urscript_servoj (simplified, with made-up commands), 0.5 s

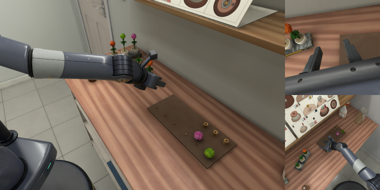R joints -29 34 73 41 35 124, 578 382 125, 39 64 -66, 86 -51 0, 51. Torso joints 274. Base. Camera 653 -194 568, -17 73 -66, 98 19 -4
servoj([-0.5045, 0.5983, 1.2750, 0.7134, 0.6140, 2.1583])
rq_move(137)
set_torso([0.274])
set_base([0.000, 0.000, 0.0000])

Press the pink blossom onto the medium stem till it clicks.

servoj([-0.2939, 0.6395, 1.2953, 0.8345, 0.5950, 1.9988])
